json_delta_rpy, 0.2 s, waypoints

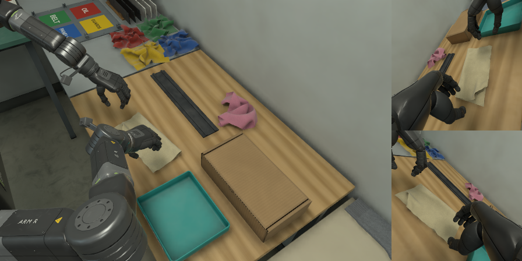R 442 -81 102, 6 13 -99, 94 33 10, 36, tips 14 21 124, 21 72 125, 4 73 125, -13 73 122, -27 75 110. L 451 148 103, 0 0 -100, -77 64 0, 35, tips 15 -22 124, 21 -72 126, 4 -72 125, -12 -73 122, -27 -74 109. Base. Camera 278 -645 841, 35 55 -76, 84 -54 0

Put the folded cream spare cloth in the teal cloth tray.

{"right": {"position": {"x": 0.3, "y": -1.2, "z": -2.3}, "rotation": {"roll": -2.7, "pitch": 1.5, "yaw": 8.1}, "thumb": {"thumb_x": 0.1, "thumb_y": -0.3, "thumb_z": 0.0}, "index": {"index_x": -0.1, "index_y": -1.5, "index_z": 0.0}, "middle": {"middle_x": 0.0, "middle_y": 0.1, "middle_z": 0.0}, "ring": {"ring_x": 0.0, "ring_y": 0.1, "ring_z": 0.0}, "little": {"little_x": -0.1, "little_y": -0.8, "little_z": 0.0}}, "left": {"position": {"x": 19.5, "y": -16.4, "z": -1.2}, "rotation": {"roll": -0.1, "pitch": 0.1, "yaw": 0.1}, "thumb": {"thumb_x": 0.2, "thumb_y": -0.5, "thumb_z": 0.0}, "index": {"index_x": 0.0, "index_y": -0.1, "index_z": 0.0}, "middle": {"middle_x": 0.0, "middle_y": 0.4, "middle_z": 0.0}, "ring": {"ring_x": 0.0, "ring_y": -0.1, "ring_z": 0.0}, "little": {"little_x": 0.0, "little_y": -0.6, "little_z": 0.0}}, "base": {"forward": 0.1, "left": -0.3, "turn_left": 0.0}}
